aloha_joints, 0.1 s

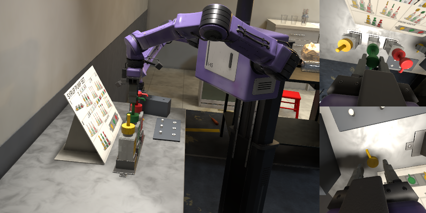R joints 114 96 31 130 -94 -78 -85, 310 -360 51, 0 0 -100, 53 85 0, 58. L joints 119 -4 60 83 -32 -78 61, 452 -89 234, 0 0 -100, -53 -85 0, 36. Torso joints 822. Base. Camera 1027 1123 705, -47 -81 -35, -88 47 8
[2.072, -0.074, 1.047, 1.443, -0.562, -1.368, 1.072, 0.39, 1.996, 1.681, 0.544, 2.269, -1.634, -1.364, -1.488, 0.62, 0.822, 0.000, 0.000, 0.000]

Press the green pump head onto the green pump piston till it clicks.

[2.045, -0.082, 1.032, 1.445, -0.595, -1.334, 1.069, 0.28, 1.965, 1.578, 0.473, 2.211, -1.710, -1.205, -1.483, 0.62, 0.822, 0.000, 0.000, 0.000]
